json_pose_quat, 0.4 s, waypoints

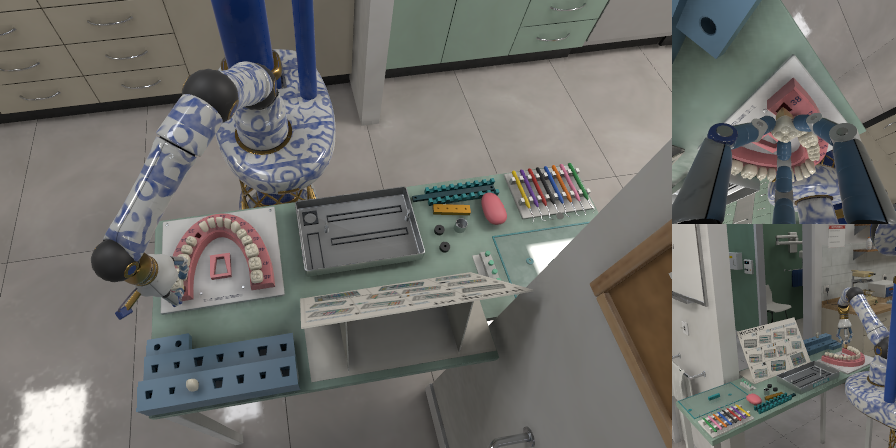R 484 -251 87, -21 11 -97, -95 -26 17, 24, tips 0 -20 146, 18 10 146, -17 10 146. Base. Camera 936 14 1030, -48 11 -87, 21 98 0
{"arm": {"position": [0.484, -0.251, 0.087], "rotation": [0.019, 0.784, -0.609, -0.119], "gripper": 0.024, "thumb": [0.000, -0.020, 0.146], "index": [0.018, 0.010, 0.146], "middle": [-0.017, 0.010, 0.146]}, "base": [0.000, 0.000, 0.000]}

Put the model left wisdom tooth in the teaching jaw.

{"arm": {"position": [0.484, -0.251, 0.077], "gripper": 0.009, "thumb": [0.000, -0.009, 0.142], "index": [0.005, 0.003, 0.140], "middle": [-0.003, 0.003, 0.139]}}
